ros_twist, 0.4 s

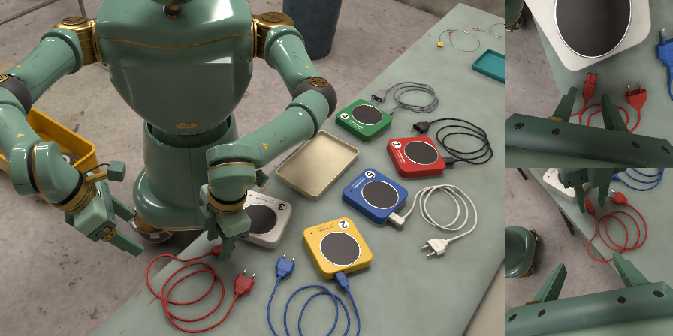R 712 -77 96, -2 51 -86, 95 28 14, 80. L 708 80 30, 6 -12 -99, 91 42 1, 42. Camera 1213 80 798, -67 8 -74, 9 100 3

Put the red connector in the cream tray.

right_twist: {linear: {x: 0.000, y: 0.000, z: 0.000}, angular: {x: 0.00, y: 0.00, z: 0.00}}
right_gripper: {position: 0.080}
left_twist: {linear: {x: 0.001, y: -0.001, z: -0.038}, angular: {x: 0.00, y: 0.00, z: 0.02}}
left_gripper: {position: 0.042}
